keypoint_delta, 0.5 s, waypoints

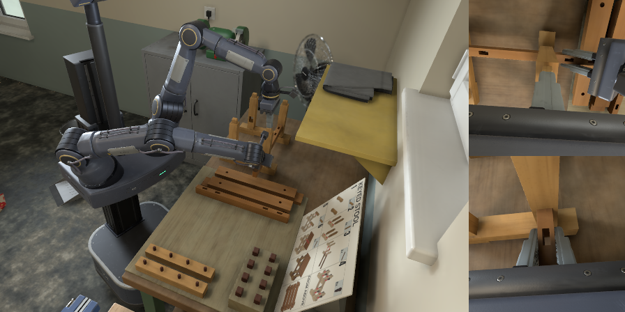R 160 837 1027, 27 68 68, 93 0 -38, 20. L 179 690 1075, 9 99 -4, -38 0 -92, 0. Base. Camera 928, 3 62 78, 100 -5 0

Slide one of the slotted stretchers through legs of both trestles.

R505500513519500494483499509 L500506500499500499499500499 B500500500
